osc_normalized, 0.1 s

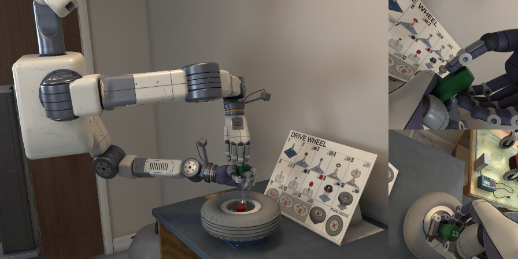R 587 -49 1107, 7 33 -94, -19 -92 -34, 29, tips 15 25 124, 21 70 126, 3 68 125, -13 63 122, -28 64 109. L 601 -106 1053, 23 -97 -3, -97 -23 6, 11, tips 15 -7 125, 19 -32 83, 6 -33 82, -9 -30 79, -18 -32 71. Base. Camera 85 -1429 1562, 24 94 -24, 96 -26 -6

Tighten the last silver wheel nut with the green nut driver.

[0.000, 0.000, 0.000, 0.006, 0.001, 0.232, 0.22, 0.000, -0.018, 0.000, 0.000, 0.012, 0.000, 0.000, 0.013, 0.000, 0.000, 0.029, 0.000, 0.000, 0.029, 0.000, 0.000, 0.000, 0.000, 0.000, 0.000, 0.000, 0.78, 0.000, 0.000, 0.000, 0.000, 0.000, 0.000, 0.000, 0.000, 0.000, 0.000, 0.000, 0.000, 0.000, 0.000, 0.000, 0.000, 0.000, 0.000]
